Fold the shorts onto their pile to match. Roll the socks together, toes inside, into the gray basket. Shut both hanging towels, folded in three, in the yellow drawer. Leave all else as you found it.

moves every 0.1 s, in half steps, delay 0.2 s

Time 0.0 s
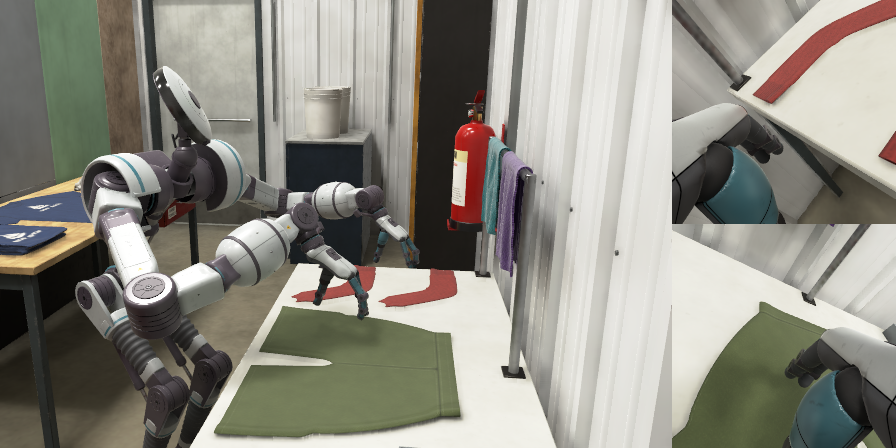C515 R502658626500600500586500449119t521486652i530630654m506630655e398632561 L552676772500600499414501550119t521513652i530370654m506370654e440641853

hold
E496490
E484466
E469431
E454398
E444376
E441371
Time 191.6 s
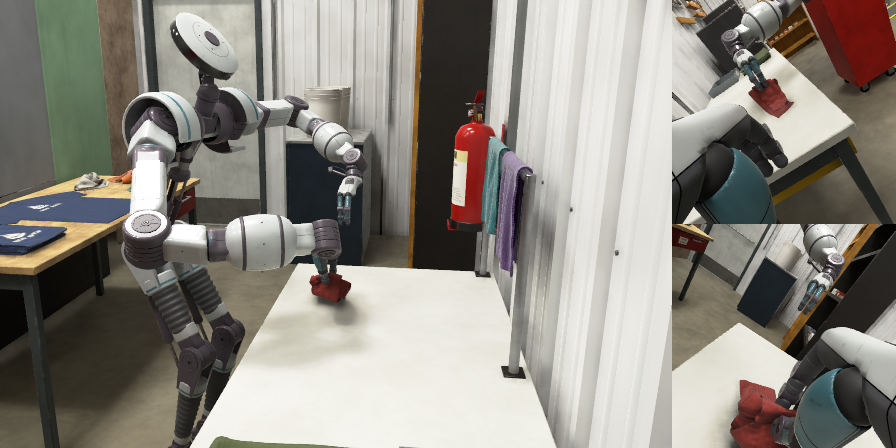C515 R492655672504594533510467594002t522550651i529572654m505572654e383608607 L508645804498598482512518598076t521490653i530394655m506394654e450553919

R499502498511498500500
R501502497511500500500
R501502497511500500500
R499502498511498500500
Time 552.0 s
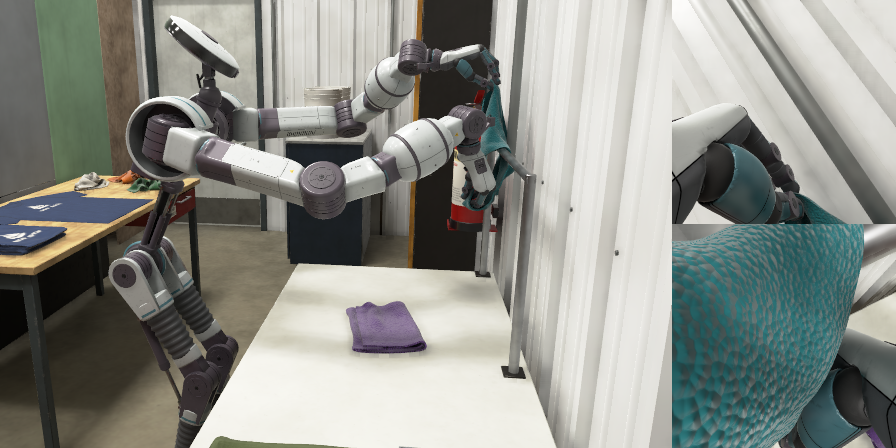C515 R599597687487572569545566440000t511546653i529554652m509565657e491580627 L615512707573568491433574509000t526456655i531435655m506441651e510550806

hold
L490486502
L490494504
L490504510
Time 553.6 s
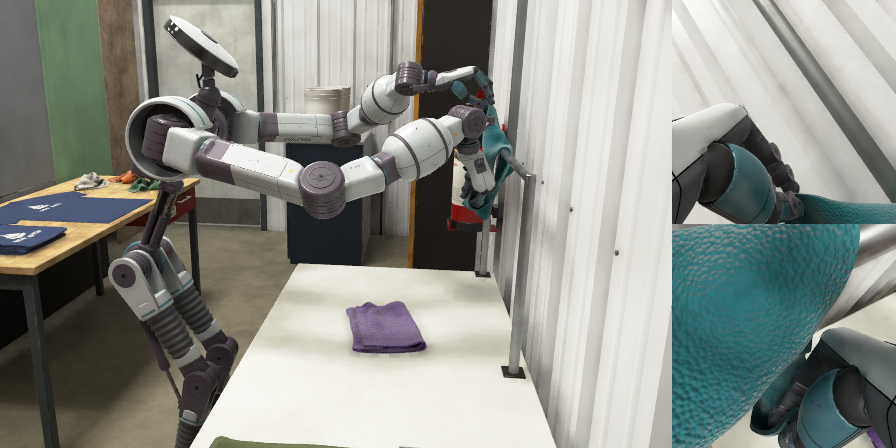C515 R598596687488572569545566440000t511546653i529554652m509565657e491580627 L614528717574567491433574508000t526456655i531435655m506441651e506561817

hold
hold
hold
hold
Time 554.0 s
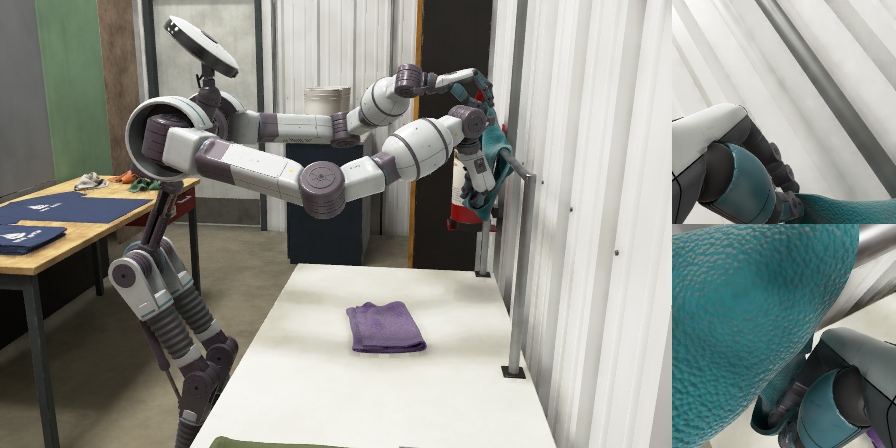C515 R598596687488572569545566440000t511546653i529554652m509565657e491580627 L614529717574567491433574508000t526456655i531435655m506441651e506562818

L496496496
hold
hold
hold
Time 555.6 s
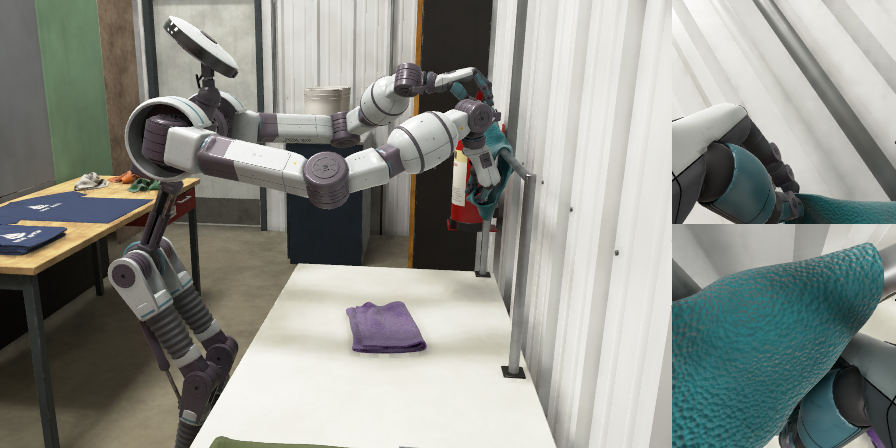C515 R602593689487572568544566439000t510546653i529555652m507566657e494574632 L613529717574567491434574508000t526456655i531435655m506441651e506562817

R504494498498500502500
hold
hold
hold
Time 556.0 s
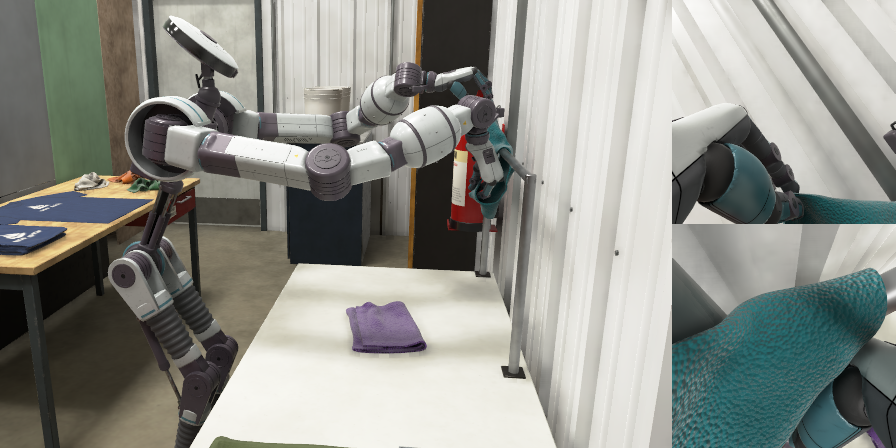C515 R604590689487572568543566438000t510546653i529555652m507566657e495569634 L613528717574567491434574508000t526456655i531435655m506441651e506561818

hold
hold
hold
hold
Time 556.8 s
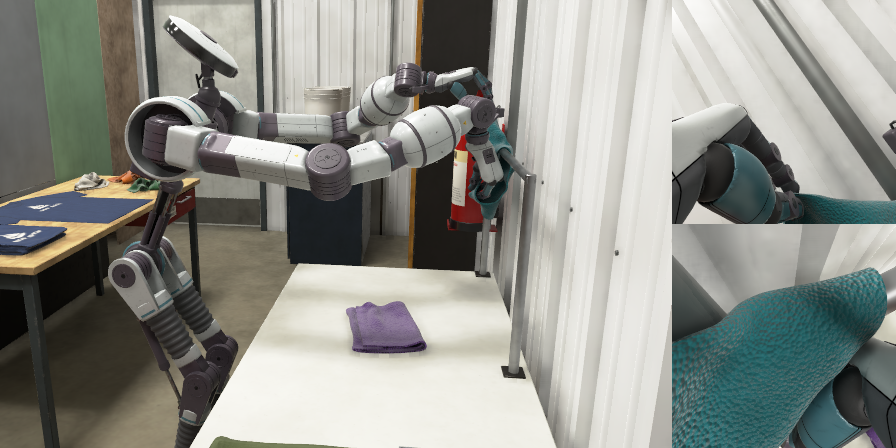C515 R604590689487573568543566438000t510546653i529555652m507566657e495569634 L613529717574567491434574508000t526456655i531435655m506441651e506562818

hold
hold
hold
hold
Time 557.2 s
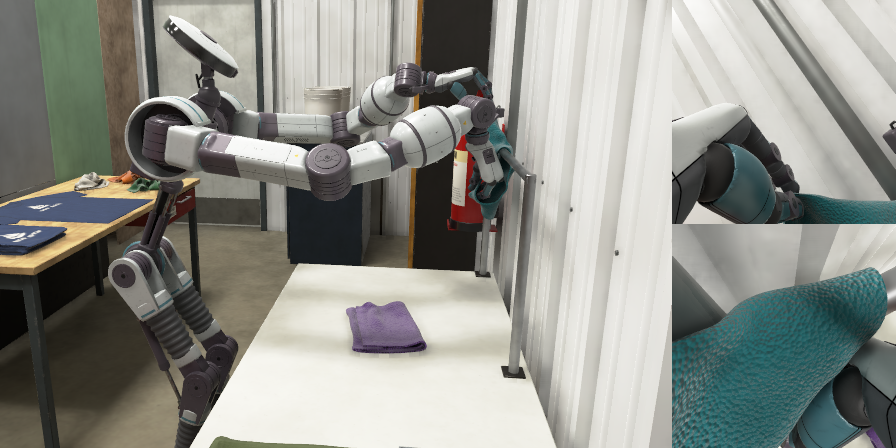C515 R604590689487573568543566438000t510546653i529554652m507566657e495569634 L613529717574567491434574508000t526456655i531435655m506441651e506562818

Rt515535486i499485493m500484492
Rt513522492i500498498m499493494
Rt512502498i500516502m500507497
Rt512490501i500523504m501512498
Rt512486502i500524502m500514500
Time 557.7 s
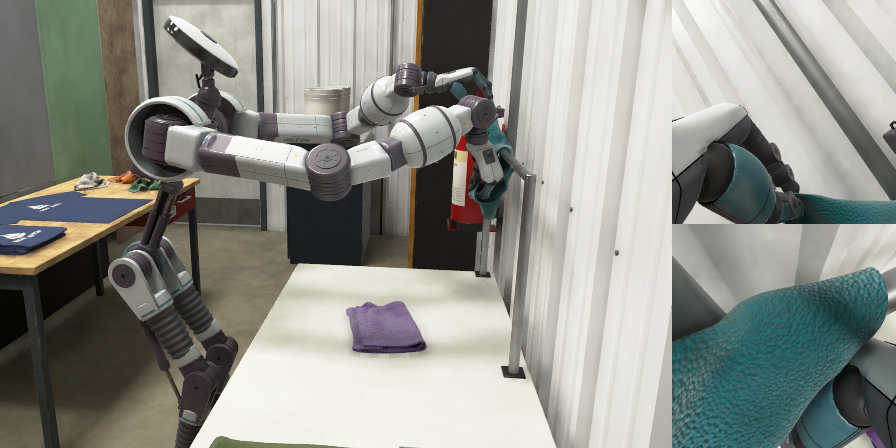C515 R604590689487573568543566438000t510546652i529555652m505566656e495569634 L613529717574567491434574508000t526456655i531435655m506441651e506562818

Rt506487502i500517500m500512501
Rt501495500i500506499m500505500
Rt499500500i501500500m500500499
R496502498t499499500i500499500m500501500
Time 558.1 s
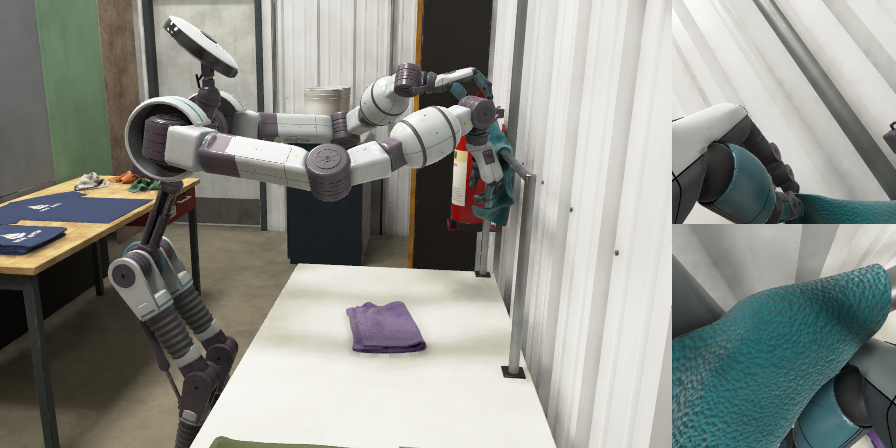C515 R604591689487572568543566438026t522535653i530581655m506581655e495569634 L613529717574567491434574508000t526456655i531435655m506441651e506562818

R480502492t499496500i500503500m500504500 L500500500
R464502486 L500498498
R456502481m500502500 L498496496
R460500481502500498500 L498496496
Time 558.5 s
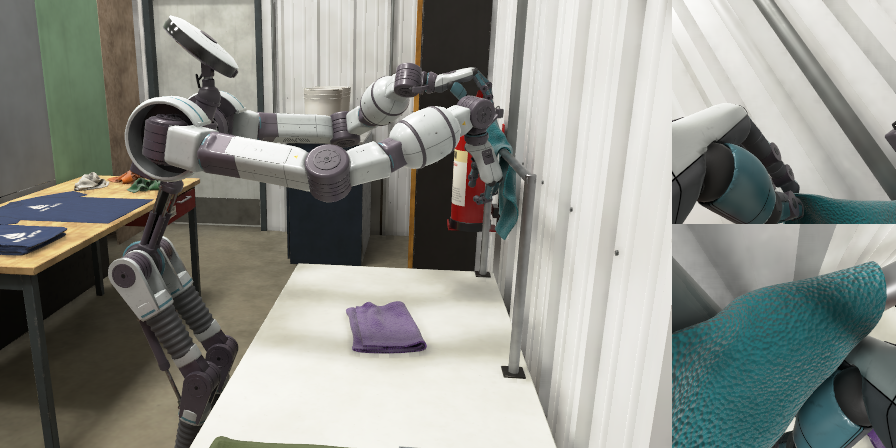C515 R603591689487573568543566438030t522533653i530583654m506584654e494571632 L613529717574567491434574508000t526456655i531435655m506441651e506562818

R470500486502500496500 L500496498
R480500490500500492500 L500496498
R486500490500500488500 L500496498
R486502490500500484500t500498500i500503500m500502500 L500496498
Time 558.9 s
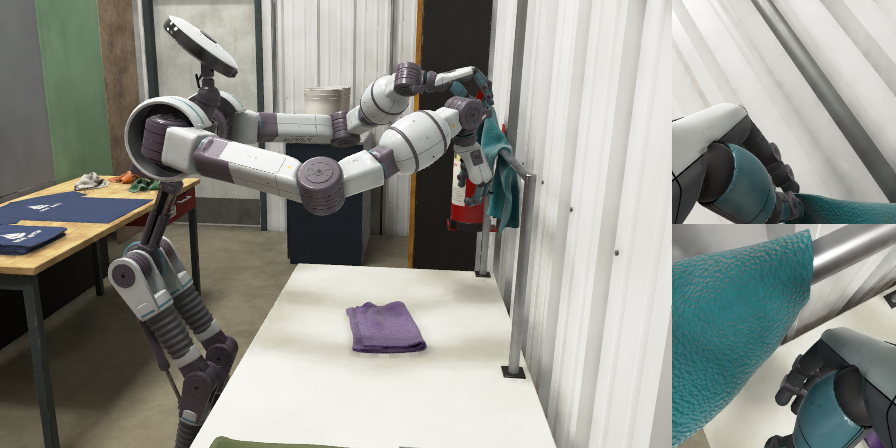C515 R595591685489572568544565438035t521530653i530585654m506586654e490577623 L613528716574567491434574509000t526456655i531435655m506441651e506561817

R484502490502500482500t500494500i500506500m500506500 L500496496
R482502492502500482500t500493500i500507500m500507500 L498494494
R484502490502500480500 L498494496
R484504490500500478500 L500494498
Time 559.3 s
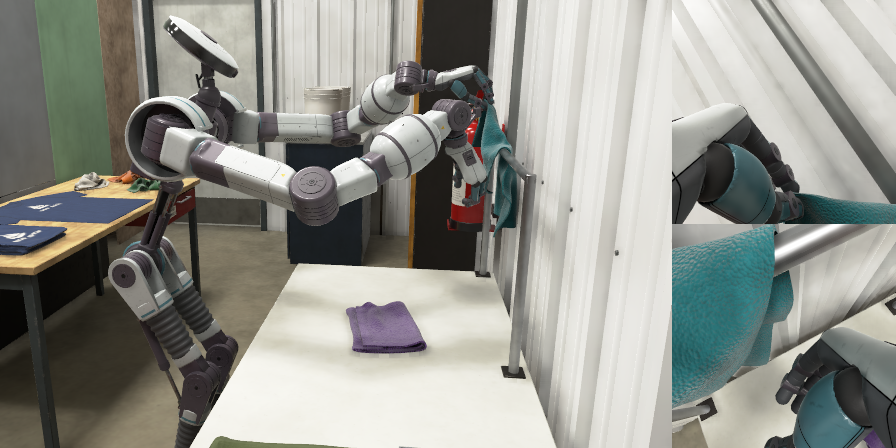C515 R592591683497573568550560438040t521528653i530588654m506588654e485582616 L613527716574567491434574508000t526456655i531435655m506441651e506561816

R484504492500500478500e465530456 L500494498
R484506492502502476500 L500494496e500490502
R484506492502502476500 L500494496
R484506492502500474500 L500492496
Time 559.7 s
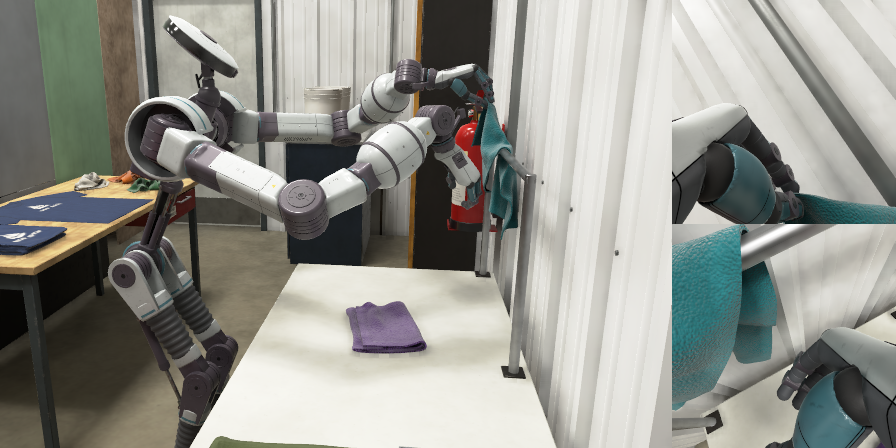C515 R590591681508573568558552438050t521523653i530593655m506593654e479589608 L613526715574567491433574508000t526456655i531435655m506441651e507560816

R486506494502500474500 L498496494
R486510494502502472500 L500494496
R486510494502502472500 L500492496
R486510494502502472500 L500492496
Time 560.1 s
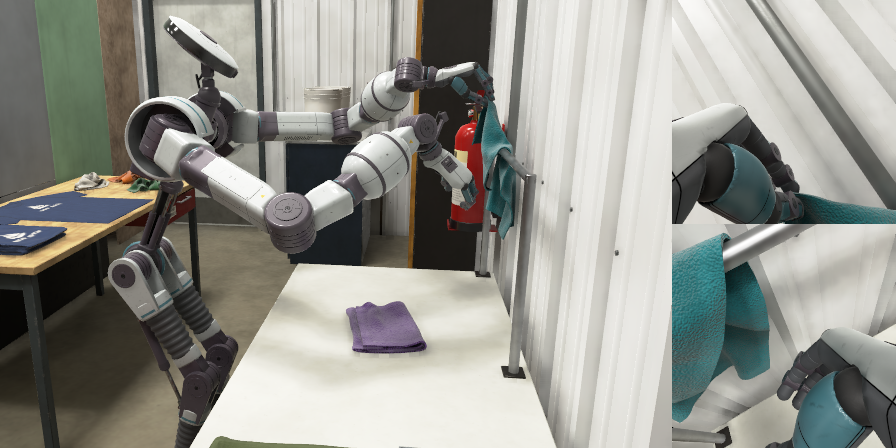C515 R587592680521569569566541438050t521523653i530593655m506593654e471596601 L613525714574567491434574508000t526456655i531435655m506441651e507558815

R488510492502502472500 L498492496
R488512492500500470500 L500492496
R490512492500500470500 L500492496
R490512492502502470500e452536477 L500492496
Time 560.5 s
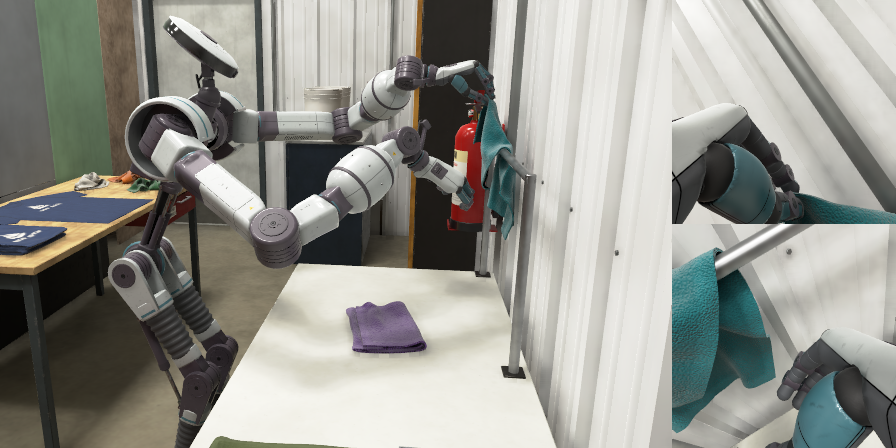C515 R585594678536563569572528437050t521523653i530593655m506593654e463604595 L613523713574567491433574509000t526456655i531435655m506441651e507558814

R490512492502502470500 L498492496
R490514490502502470500 L498492496
R492514490502500472500 L498492496
R494514486502500472500 L500492496
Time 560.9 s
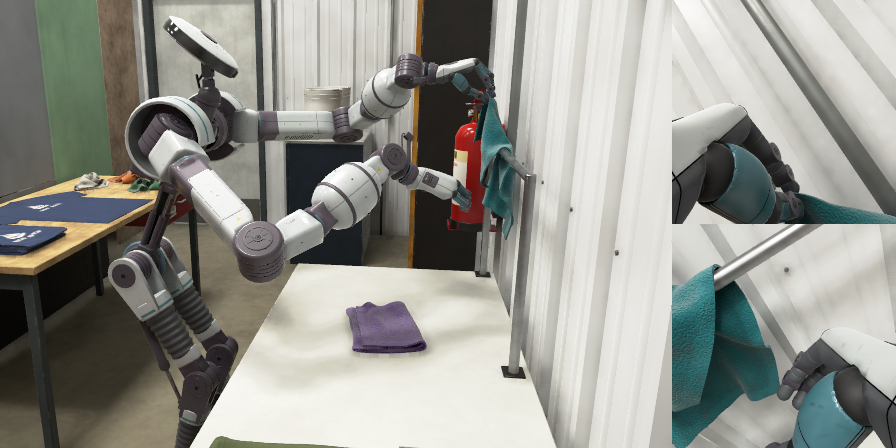C515 R584595676549554569576513436050t521523653i530593655m506593654e453611591 L613522712574567491433574508000t526456655i531435655m506441651e508557813

R496512484502502472500 L500492496
R494512486504502474500 L500492496
R494512484508506478500 L498492496
R494512482512508482500e464544514 L498492498
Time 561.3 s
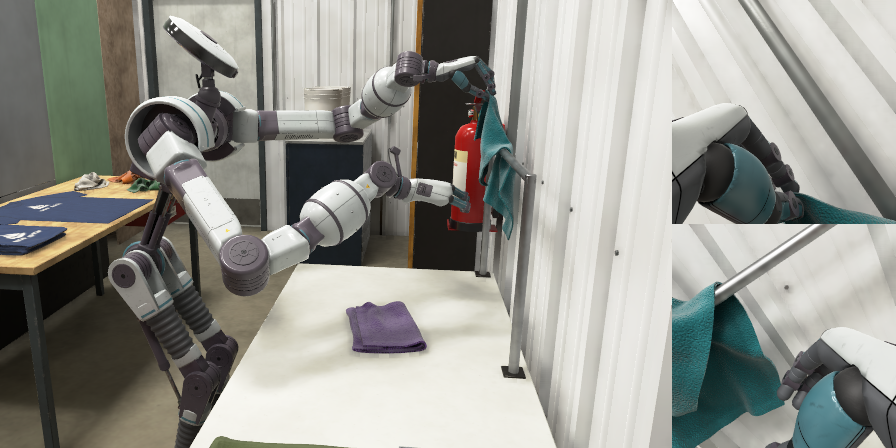C515 R583597673558543569577498436050t521523653i530593655m506593654e444619590 L613520711574567491433574508000t526456655i531435655m506441651e508556812

R496514480516510486500 L498494498
R496512476516510488500 L500492498
R496514474516510490500
R496512474516508490500 L500494498
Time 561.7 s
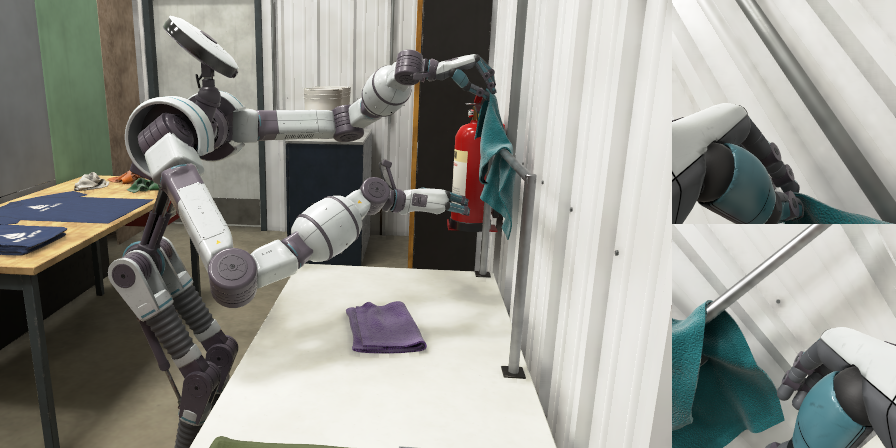C515 R582599670566530568573493432050t521523653i530593655m506593654e437628592 L613519711574567491433574508000t526456655i531435655m506441651e508555811

R498512474516508490500 L498494498
R498510474514508488500 L498492498
R498510476512508490500
R496510476512508492500 L498492500
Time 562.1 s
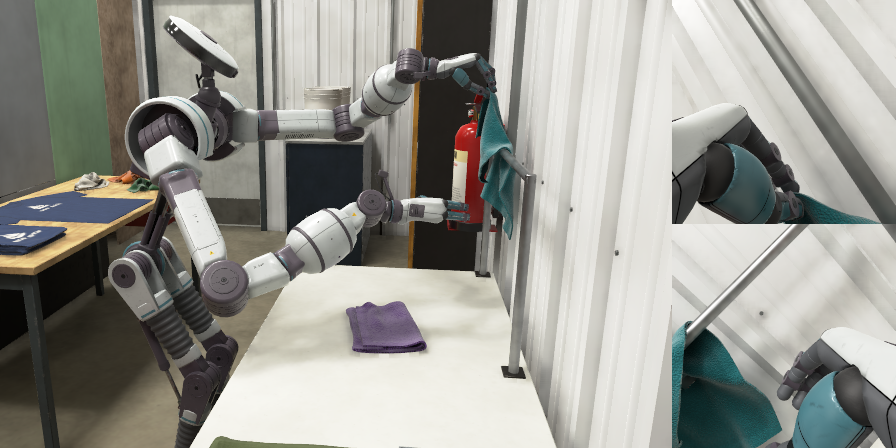C515 R582601664572518567569496427050t521523653i530593655m506593654e431637597 L613518710574567491433574509000t526456655i531435655m506441651e509555810

R498508476512508492500e480532528 L498492498
R498510476512508492500e480532530
R498508476512508490500e482532532 L498496498
R498508480510506492500e484528532 L498494498
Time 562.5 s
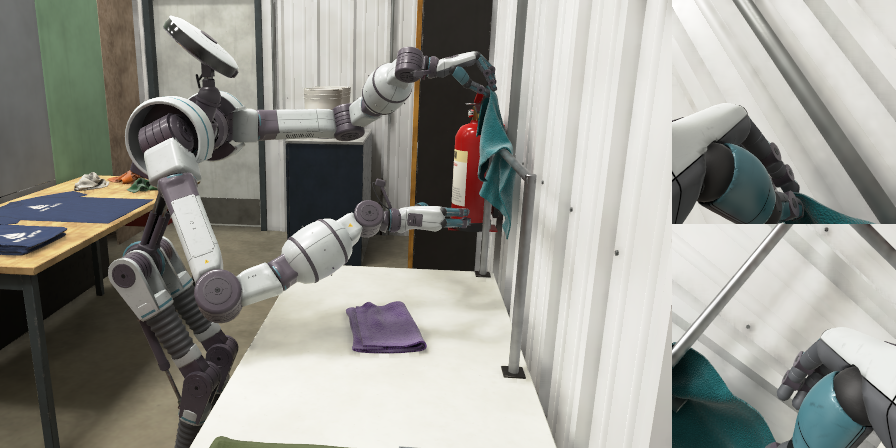C515 R582603659576508564565498424050t521523653i530593655m506593654e426644603 L613517710574567491433574508000t526456655i531435655m506441651e509554810

hold
hold
hold
hold
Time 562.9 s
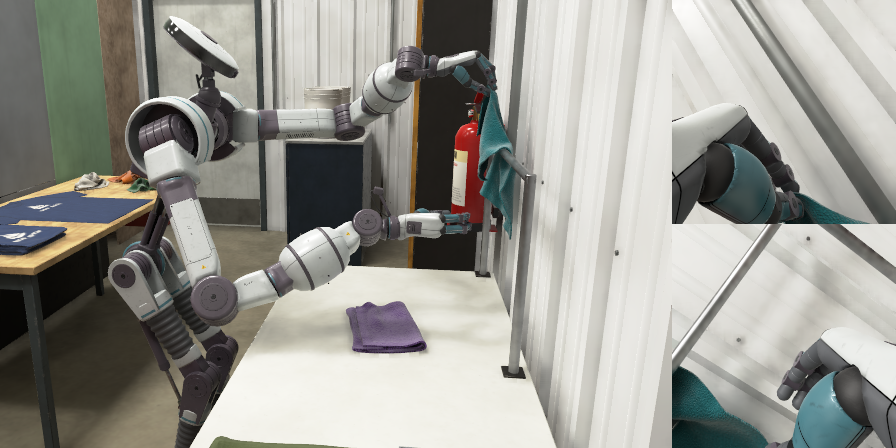C515 R582604655579500562562500421050t521523653i530593655m506593654e423648608 L613516709574567491433574508000t526456655i531435655m506441651e509554809

hold
hold
R498500500
hold
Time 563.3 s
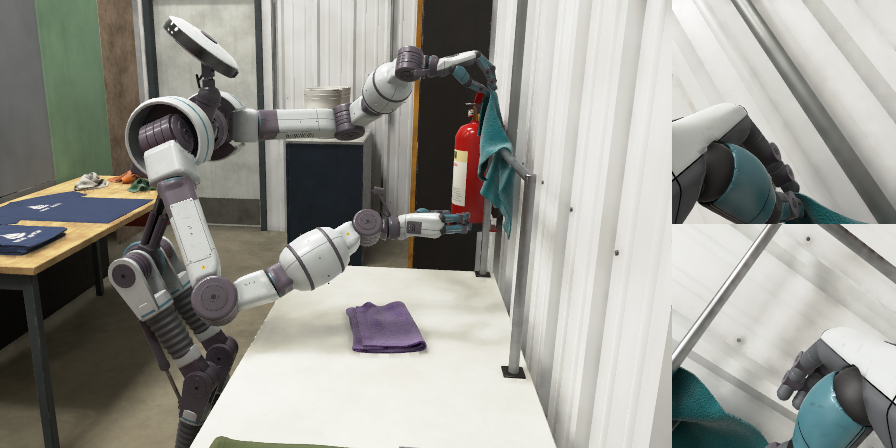C515 R582604655579500562562500421050t521523653i530593655m506593654e423649608 L613517709574567491433574509000t526456655i531435655m506441651e509554809

R498498500
R498498500
hold
hold
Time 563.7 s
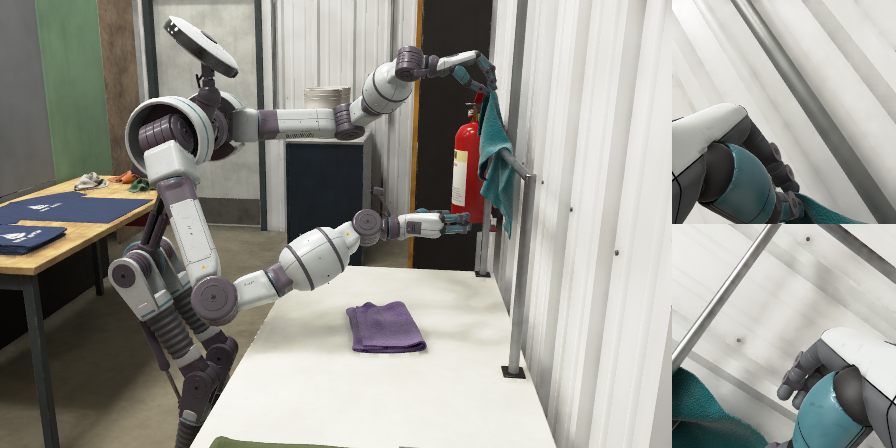C515 R582604655579500562562500421050t521523653i530593655m506593654e423649608 L613517709574567491433574509000t526456655i531435655m506441651e509554809

hold
hold
R508494498
R516488496502498498500
R522484496
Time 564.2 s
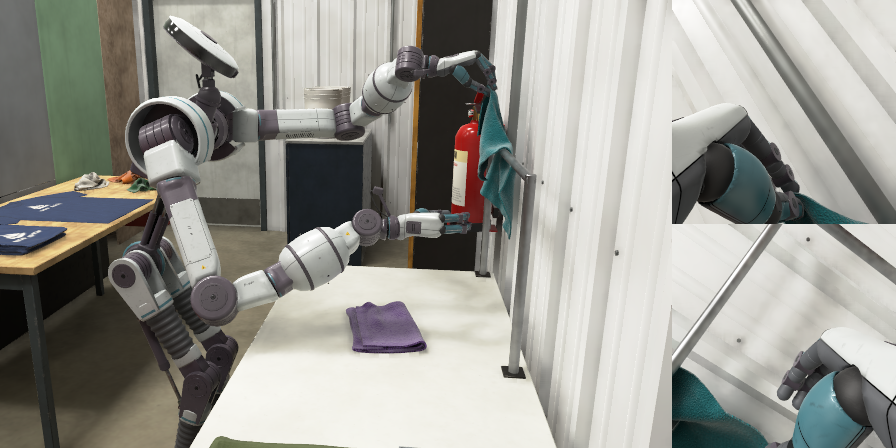C515 R582604655579500561561500421050t521523653i530593655m506593654e423649608 L613517709574567491433574509000t526456655i531435655m506441651e509554809

R522484496502496498500
R524484498
R524482496500496498500
R526482498502496498500
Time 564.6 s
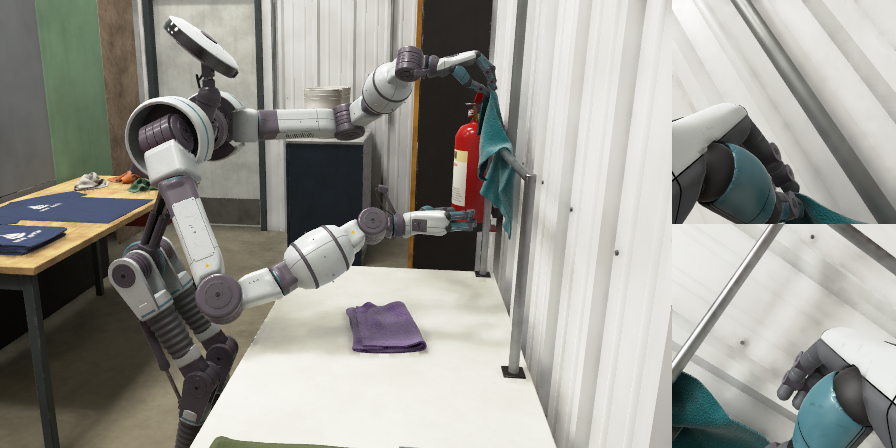C515 R586601654578499563563500422050t521523653i530593655m506593654e426647607 L613517709574567491433574508000t526456655i531435655m506441651e509554809

R526482496502496498500
R528482498502496498500
R530480496502496498500e528476490
R532478496502496498500e530474490
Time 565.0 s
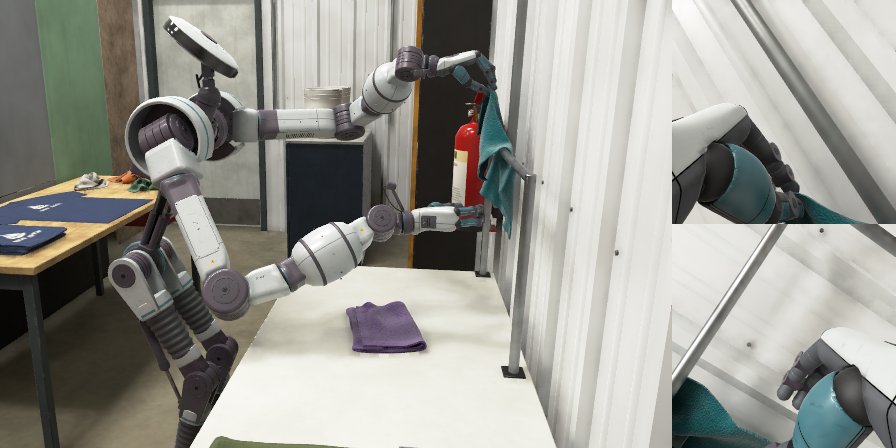C515 R591598654576497565565500424050t521523653i530593655m506593654e431643606 L613517709574567491433574509000t526456655i531435655m506441651e509554809

R534478496502496498500e530474490
R534480496502496498500e532474492
R534478496502494496500
R534480498502494496500
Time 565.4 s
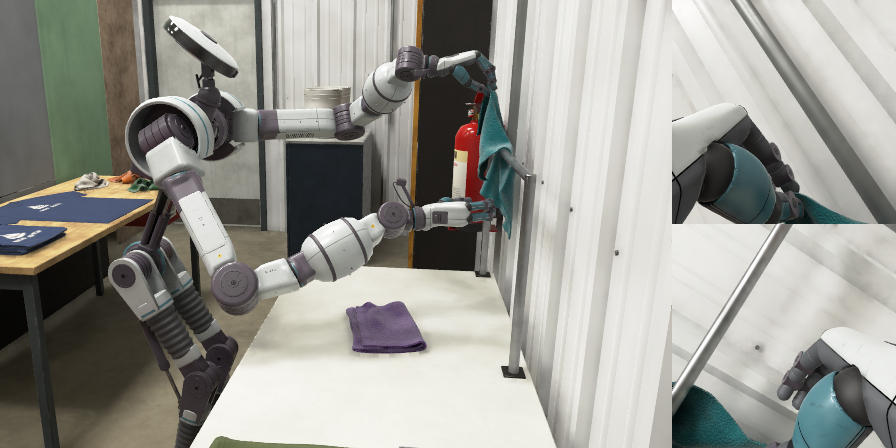C515 R597593653574495567567500426050t521523653i530593655m506593654e438638605 L613517709574567491433574509000t526456655i531435655m506441651e509554809

R536480498504494496500
R540480505504494498500
R542480513504494496500
R540480523504496496500
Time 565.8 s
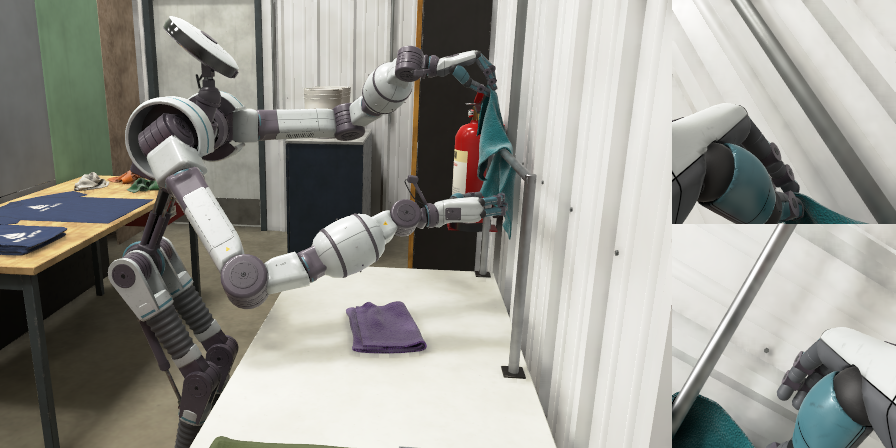C515 R605589653571491570570500429050t521523653i530593655m506593654e444633604 L613517709574567491433574509000t526456655i531435655m506441651e509554809

R536484530504496496500
R526484534504496496500
R516486536
R507490542502498498500
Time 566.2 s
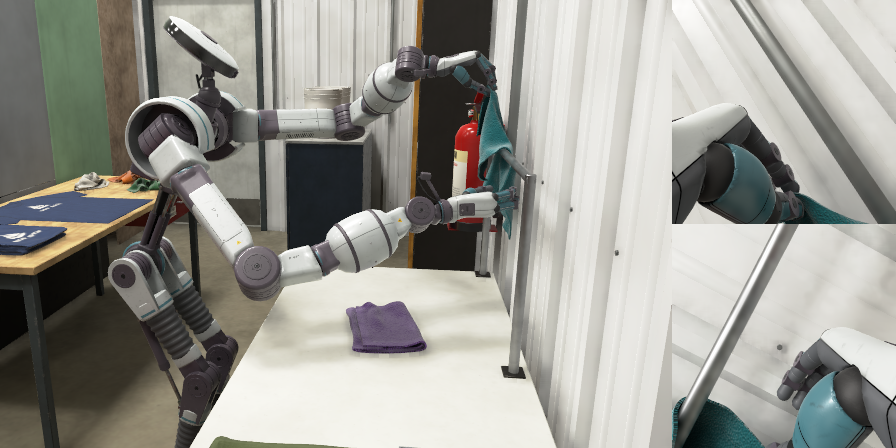C515 R613586657568487573573500432050t521523653i530593655m506593654e452629607 L613517709574567491433574509000t526456655i531435655m506441651e509554809

R507490544502500498500e516510538
R505492544504500498500e513512540
R504492538e512512536
R502490528502500498500e510510526
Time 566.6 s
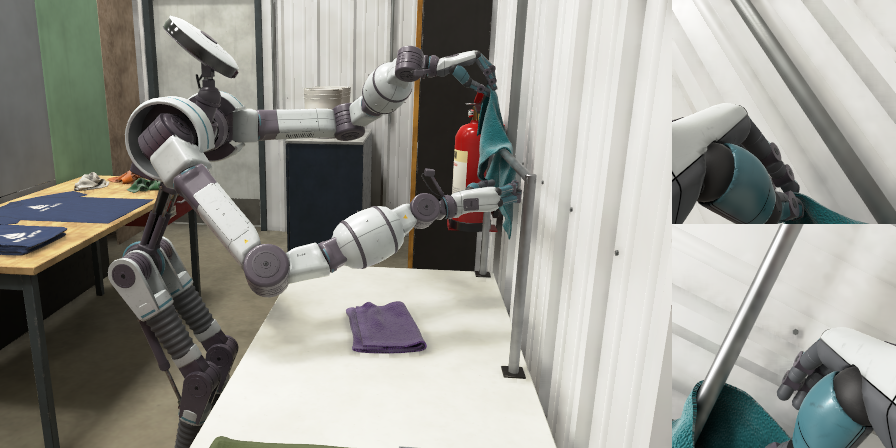C515 R615583665566485574574500433050t521523653i530593655m506593654e456630614 L613517709574567491433574509000t526456655i531435655m506441651e509554809

R502484518e508504518
R500480510e508496508
R500476508e508492502
R500474508e510490498
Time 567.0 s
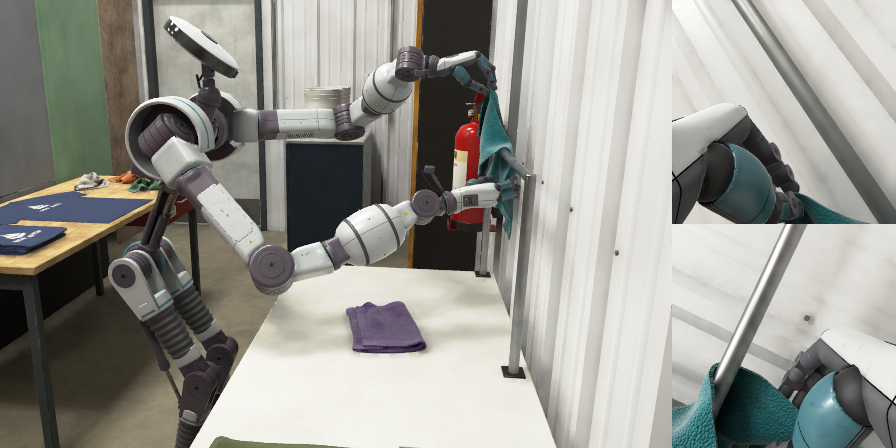C515 R616581671566483573574500433050t521523653i530593655m506593654e458631619 L613517709574567491433574508000t526456655i531435655m506441651e509554809

R500472506e510488498
R500468504e510486496
R500472502e508486494
R498482502e506492496
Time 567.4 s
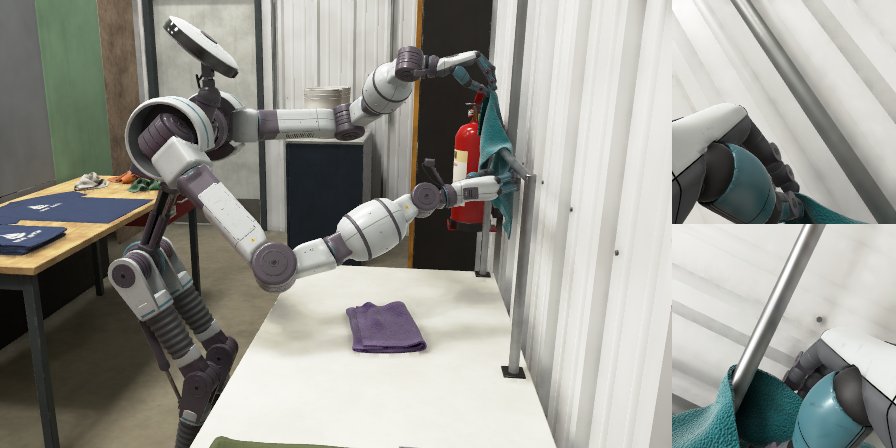C515 R617576673566483573574500433050t521523653i530593655m506593654e460630619 L613517709574567491433574509000t526456655i531435655m506441651e509554809

Re502498498
hold
hold
R500498500
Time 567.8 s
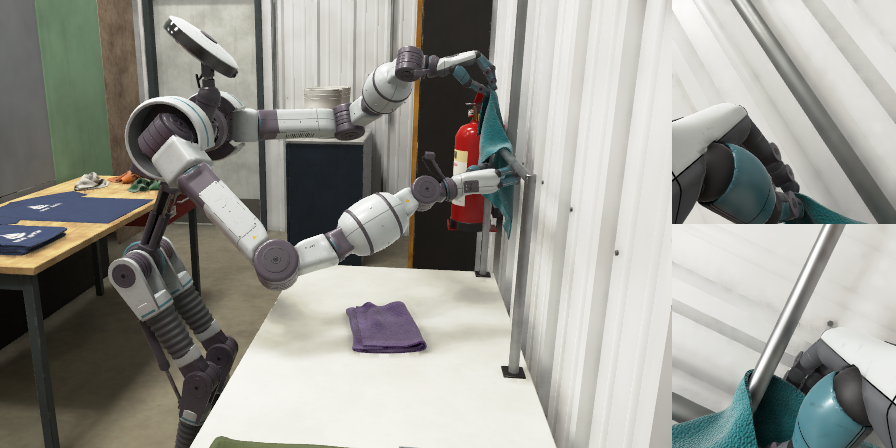C515 R616572673566483573574500433050t521523653i530593655m506593654e461628619 L613517709574567491433574509000t526456655i531435655m506441651e509554809

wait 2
Rt500502500i500499500m500499500
Rt500506500i500496500m500496500
Ri500495500m500495500
Rt500505500i500495500m500495500
Rt500504500i500495500m500495500
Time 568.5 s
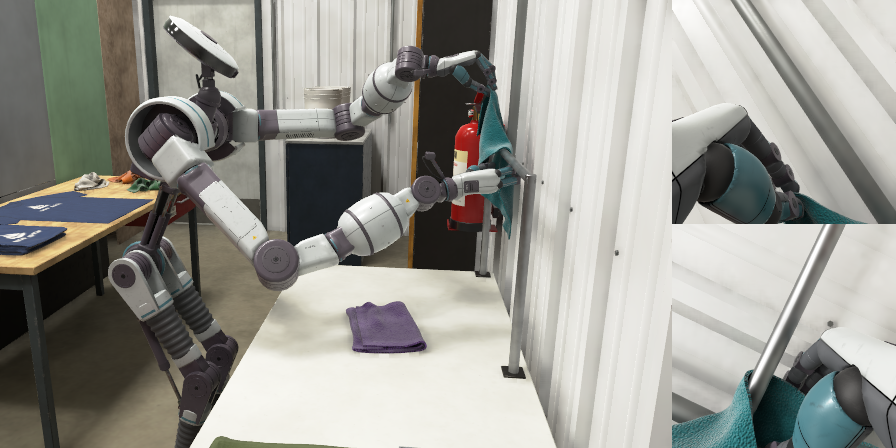C515 R617572673566483573574500433046t521525653i530592655m506592654e461628619 L613517709574567491433574509000t526456655i531435655m506441651e509554809

Rt500503500i500495500m500495500
Rt500503500i500495500m500495500
Rt500504500i500495500m500495500
Rt500504500i500495500m500495500
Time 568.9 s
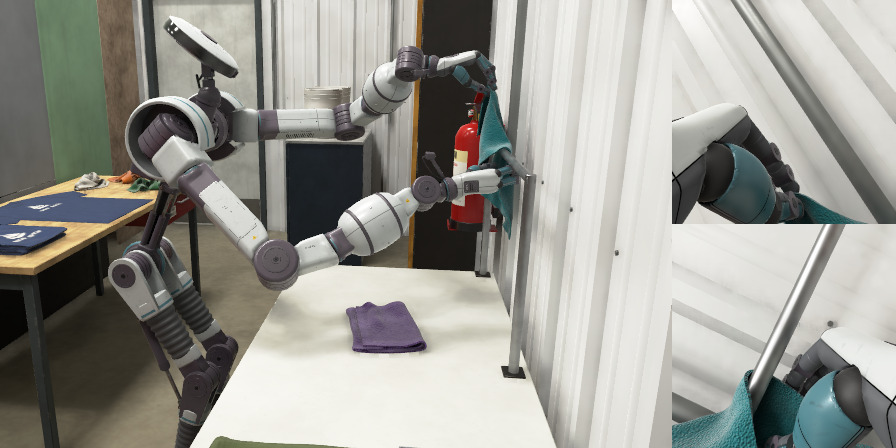C515 R617572673566483573574500433034t521531653i530585655m506585654e461628619 L613517709574567491433574509000t526456655i531435655m506441651e509554809

Rt500504500i500495500m500495500
Rt500504500i500495500m500495500
Rt500504500i500495500m500495500
Rt500504500i500495500m500495500
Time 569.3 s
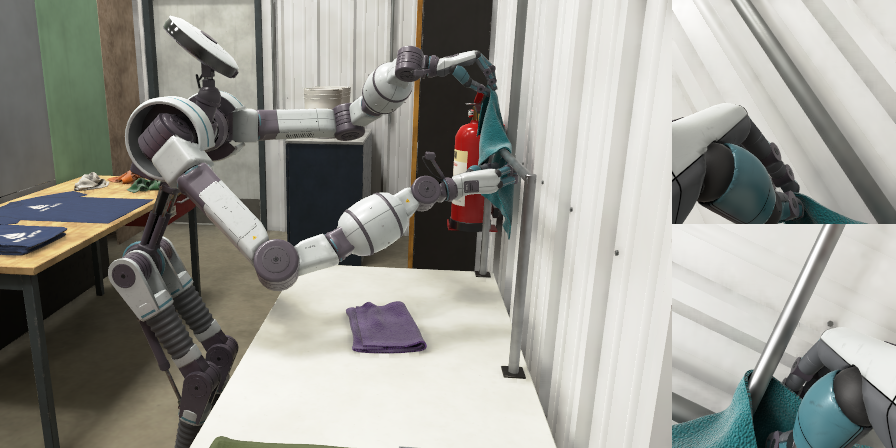C515 R617572673566483573574500433023t522535653i530579655m506579654e461628619 L613517709574567491433574509000t526456655i531435655m506441651e509554809

Rt500504500i500495500m500495500
Rt500505500i500495500m500495500
Rt500505500i500495500m500495500
Rt500505500i500494500m500495500
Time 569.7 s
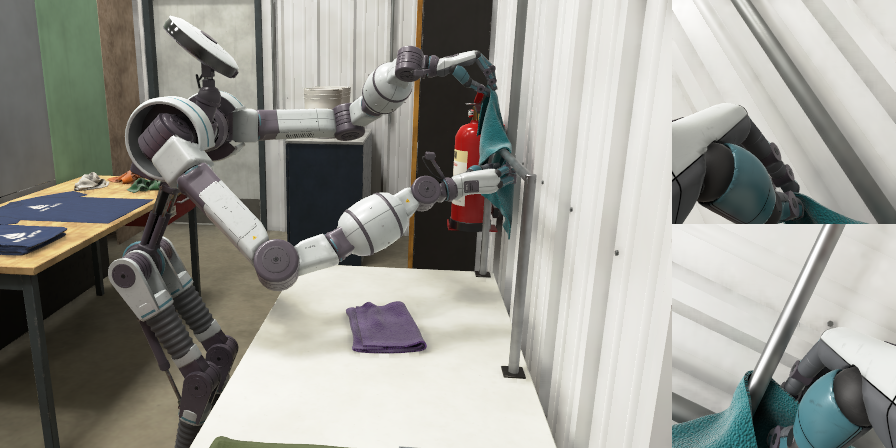C515 R617572673566483573574500433012t522540653i530573655m506572654e461628619 L613517709574567491433574509000t526456655i531435655m506441651e509554809

Rt500505500i500494500m500495500
Rt499505500i500494500m500495500
Rt499506500i500494499m500495500
Rt500508499
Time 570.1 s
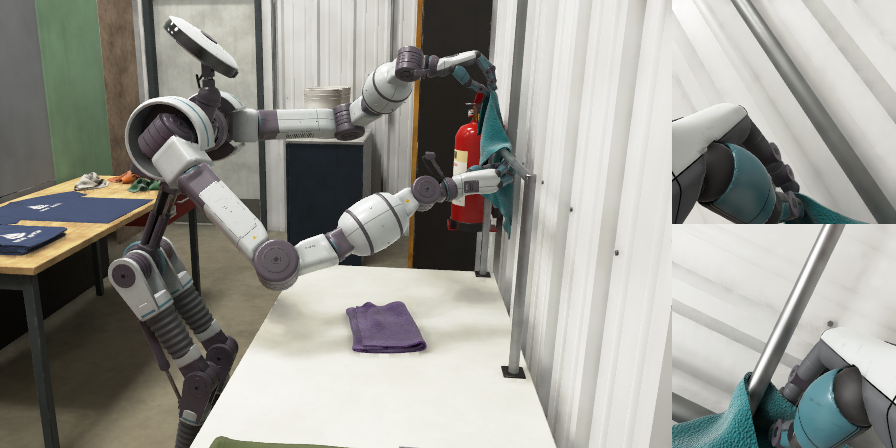C515 R617572673566483573574500433001t522545654i530567655m506566655e461628619 L613517709574567491433574509000t526456655i531435655m506441651e509554809

Rt501514496i499489496m500496498
Rt503527490i499480492m501491495
Rt504538483i498473488m501487493
Rt504538483
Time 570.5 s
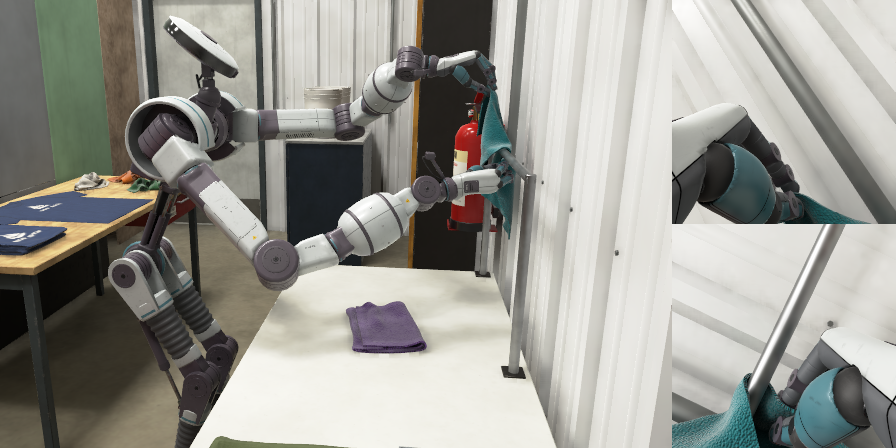C515 R617572673566483573574500433000t521546655i530565656m506563655e461628619 L613517709574567491433574509000t526456655i531435655m506441651e509554809

hold
hold
R500506500i497475488 L498502500
R500514500498500502500 L498506500
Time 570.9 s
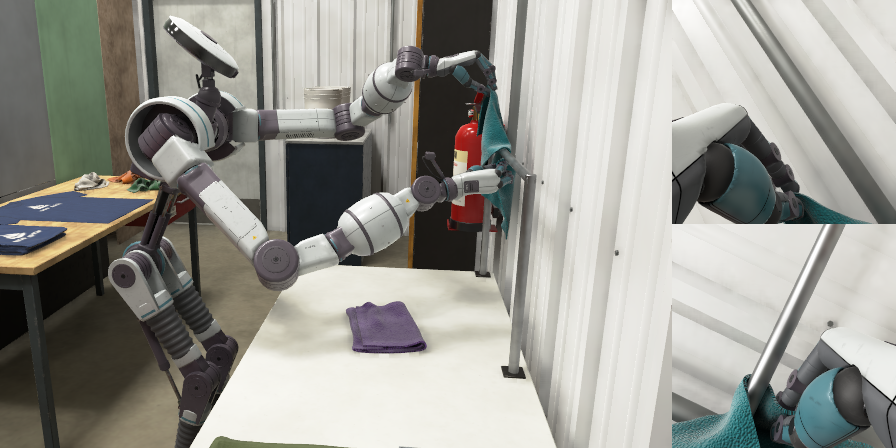C515 R617572673566483573574500433000t521548654i531563655m505561654e461628619 L613517709574567491433574509000t526456655i531435655m506441651e509554809

R500520502496500504500 L500510498
R500520502494500504500 L500510496
R500524504494500506500 L498514494
R500526504494500506500 L498516496e500504500
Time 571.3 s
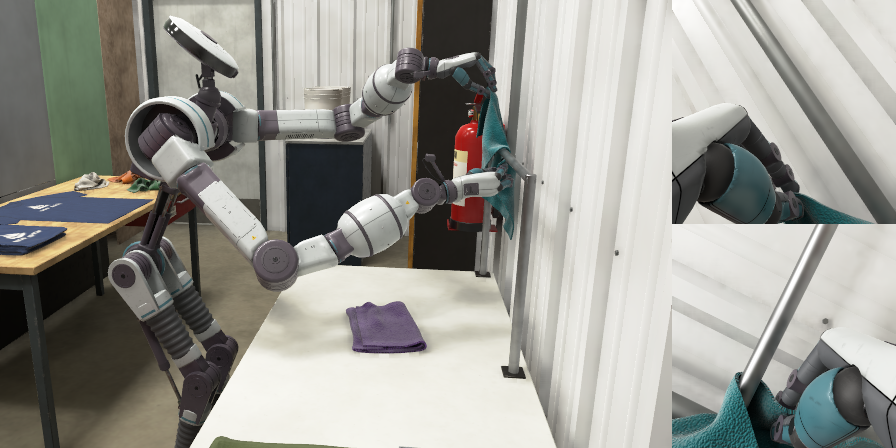C515 R617575673566485573574500433000t521548654i531563655m505561654e461628618 L613518709574567491433574508000t526456655i531435655m506441651e509555809

R500528506494500506500 L500518496e498506504
R500530508494500506500 L500518496e500508500
R502532512494500506500e498498494 L500522494e500512500
R502530512494500504500e500498496 L500522492e500510500
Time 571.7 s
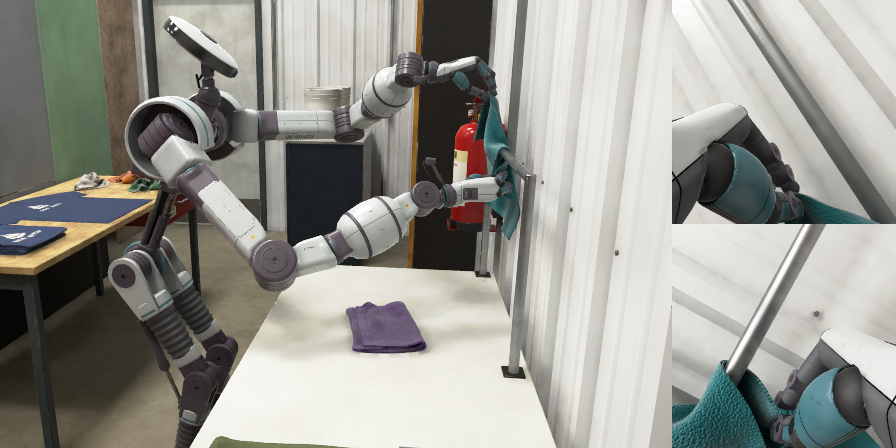C515 R617581674567491574574500433000t521548654i531563655m505561654e460628617 L613521708574567491434574508000t526456655i531435655m506441651e509556809

R502524514494500504500 L500518494
R502528516496500506500 L500518494
R502526516496500506500 L500514496
R504526516496500506500 L500514496
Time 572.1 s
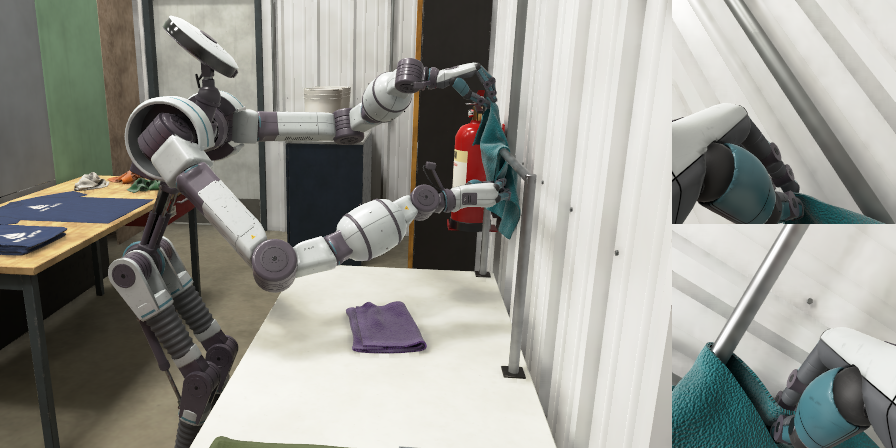C515 R617586677567495574574500433000t521548654i531563655m505561654e460628617 L613526707574567491434574508000t526456655i531435655m506441651e509558809

R504526516494500504500 L502512496
R502528514494500504500 L504512494
R502526508
hold
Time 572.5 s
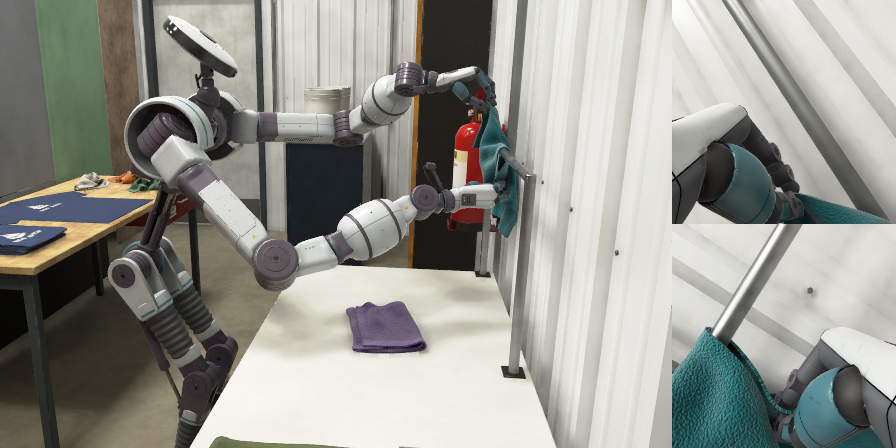C515 R618588680567498574574500433000t521549654i531563655m505561655e461628619 L613528706574567491434574508000t526456655i531435655m506441651e509560809

hold
hold
hold
hold
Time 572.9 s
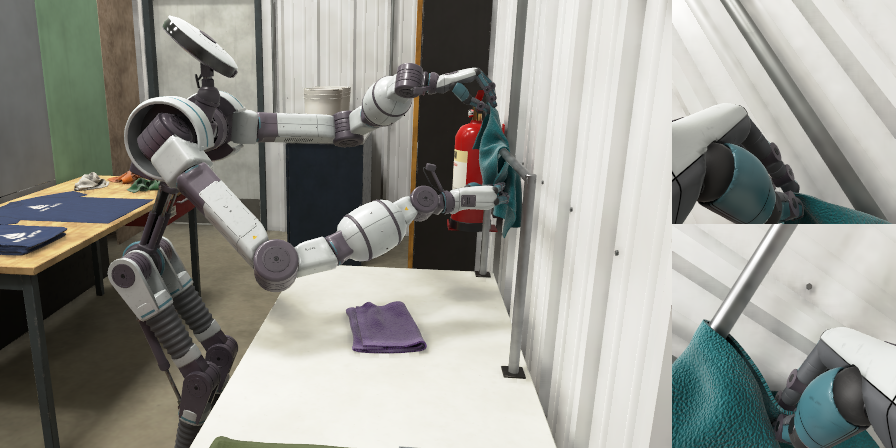C515 R617589681567498574574500433000t521549654i531564655m505561655e461629619 L613529705574567491434574508000t526456655i531435655m506441651e509560809

hold
L506502502
hold
L506504502
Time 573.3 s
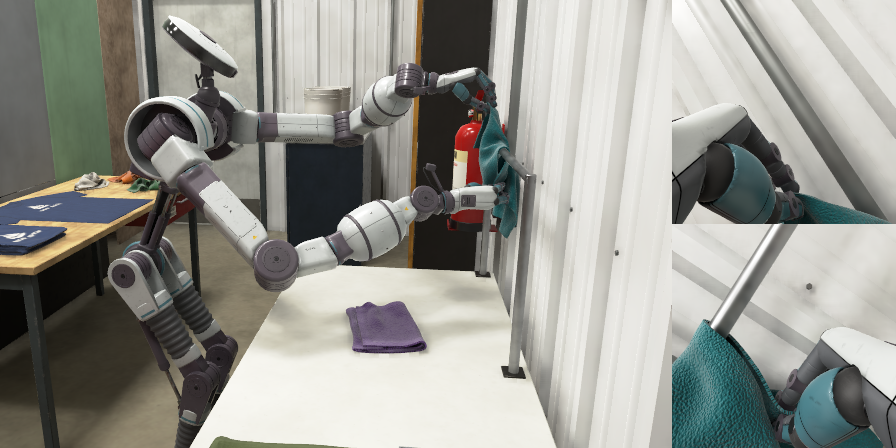C515 R618589681567498574574500433000t521549654i531564655m505561655e461629619 L613529705574567491434574508000t526456655i531435655m506441651e509560809

hold
hold
hold
hold
